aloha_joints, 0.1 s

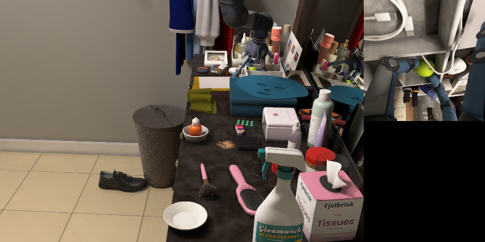R joints -2 16 65 -39 -64 -44, 420 130 41, 20 29 -94, 8 95 31, 35, tips 0 -26 146, 114 -1 130, 0 25 146, -115 0 129. Torso joints 674. Base. Camera -1099 -1023 720, 61 65 -45, 73 -68 0
[-0.033, 0.287, 1.141, -0.683, -1.113, -0.765, 0.23, 0.000, -0.026, 0.146, 0.114, -0.001, 0.130, 0.000, 0.025, 0.146, -0.115, 0.000, 0.129, 0.674, 0.000, 0.000, 0.000]

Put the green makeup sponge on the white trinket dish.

[-0.034, 0.285, 1.143, -0.677, -1.113, -0.768, 0.22, 0.000, -0.024, 0.146, 0.114, -0.001, 0.129, 0.000, 0.024, 0.146, -0.115, 0.000, 0.129, 0.674, 0.000, 0.000, 0.000]
